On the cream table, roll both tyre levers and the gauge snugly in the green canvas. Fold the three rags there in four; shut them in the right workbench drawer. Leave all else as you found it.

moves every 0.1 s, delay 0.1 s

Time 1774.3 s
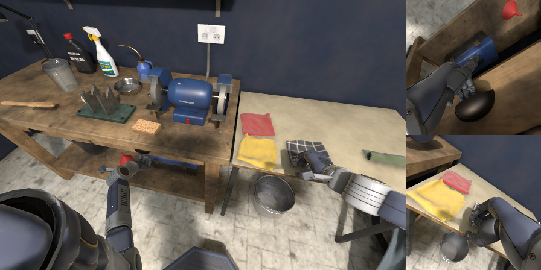C548 R583632326491596525521478595024t515527625i521566626m504567625r487566621l473569609e625559230 L420671377512500599500400500000t564404580i519467602m505464600r490466597l478469572e444638255 E512548

L499495499
L499495499
L500496500
L500496500
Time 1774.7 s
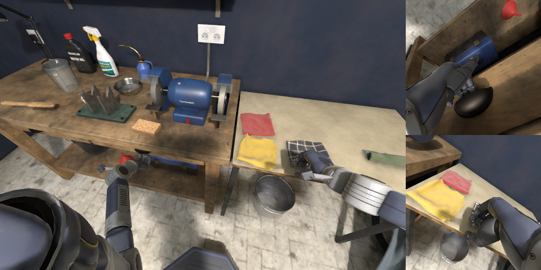C548 R583632326491596525521478595024t515527625i521566626m504567625r487566621l473569609e625559230 L420669377512500599500400500000t564404580i519467602m505464600r490466597l478469572e444638255 E512548

L499495500
L499494499
L499494500l500501500
L500500499500500500500l500502500
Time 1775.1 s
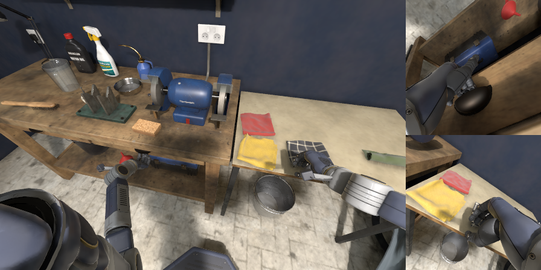C548 R583632326491597525521478595024t515527625i521566626m504567625r487566621l473569609e625559229 L420668376513500599500400500000t564404580i519467602m505464600r490466597l478468573e445638254 E512548

L500500500r500500499
Lr500500498
Lr501501498
Lr501501498
hold
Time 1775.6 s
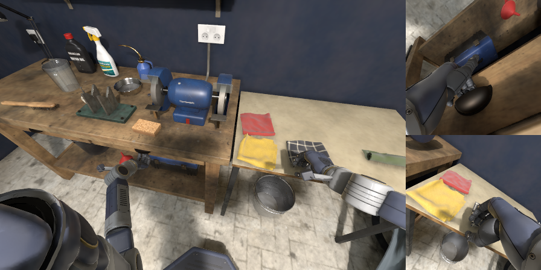C548 R583632326491597525521478595024t515527625i521566626m504567625r487566621l473569609e625559229 L420669377513500599501400500000t564404580i519467602m505464600r491466596l478469573e445638255 E512548

Lr500501499
L499499499
L498499496r499501500
L498499494
L498499493
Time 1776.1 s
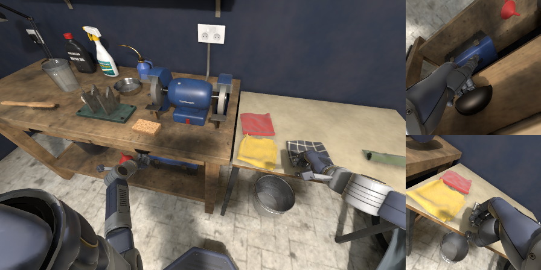C548 R583632326491597525521478595024t515527625i521566626m504567625r487566621l473569609e625559229 L420668376513500599501400500000t564404580i519467603m505464601r490466598l478470573e445638254 E512548

L498500492i501500500r500502497
L498500490i501501499m501502499r501503496
L497500489i501503498m501503497r501504495
L497501488i500504496m501504495r501504494
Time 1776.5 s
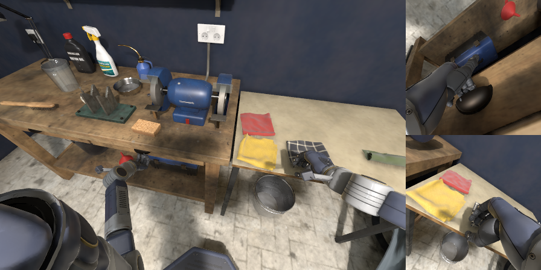C548 R583632326491597525521478595024t515527625i521566626m504567625r487566621l473569609e625559229 L420668374513500599500400500000t564404580i520466604m506463602r490465600l478470573e447638252 E512548

L497501488i499505495m501505494
L497500488i499505494m500504494r501504494
L497500489i499504495m499503495
L497500489i499503496m499502496
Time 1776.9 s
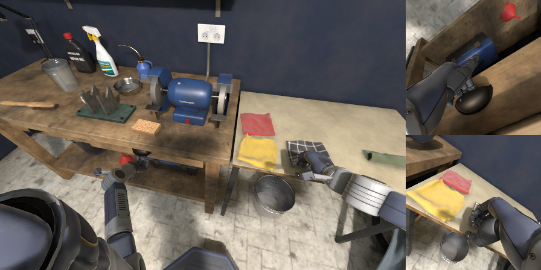C548 R583632326491597525521478595024t515527625i521566626m504567625r487566621l473569609e625559229 L419669371513500599500400500000t564404580i519468601m505466600r491466598l478470572e448638251 E512548

L497499489i499501497m499501497r501503495l500501500
L497499489i499500498m499500498
L497500489i500499500m500499499r502504495
L497500489i501499501m501498499
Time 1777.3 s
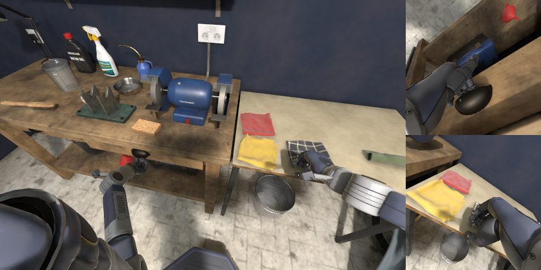C548 R583632326491597525521478595024t515527625i521566626m504567625r487566621l473569609e625559229 L418668368513500599501400500000t564404580i519467602m505464600r491466598l478471572e450638250 E512548

L497500489m501499500
L497501489i501500501
L497501489500500499500i500501500m501501499r501504494
L497501489i500502499m501503498
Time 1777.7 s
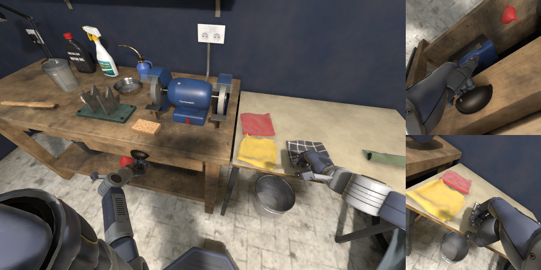C548 R583632326491597525521478595024t515527625i521566626m504567625r487566621l473569609e625559229 L418668366513500599500400500000t564404580i520466604m506463601r491466599l478471572e452637249 E512548

L497501489i499503498m500504497r501503495
L497501489i499504497m499505497
L497501489i499504496
L497500489i499503496m499503496
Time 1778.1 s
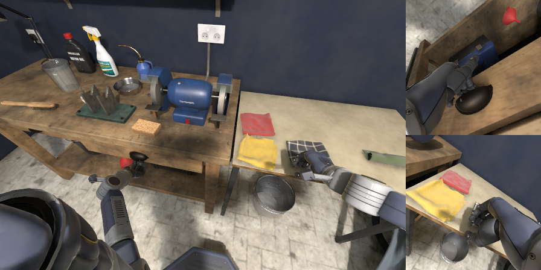C548 R583632326491597525521478595024t515527625i521566626m504567625r487566621l473569609e625559229 L417668364513500599500400500000t564404580i519468603m505466601r492466598l478471572e453637247 E512548

L498500490i500501497m499501497r501503495
Li500500498m500499498
Li501499499m501497499
Li501499500m501496500
